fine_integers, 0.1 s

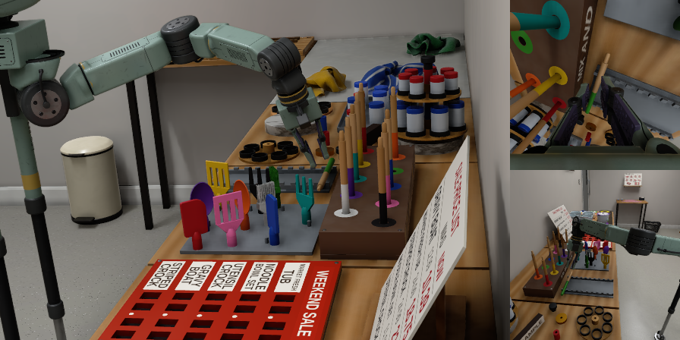R 860 -78 93, 25 26 -93, -95 -13 -29, 20. Base. Camera 948 -1878 655, -12 94 -31, 99 10 -8
86000,-7836,9286,-21165,17906,-400,2003,0,0,0

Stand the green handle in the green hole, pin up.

86738,-5214,7505,-19739,20390,1926,2003,0,1,0
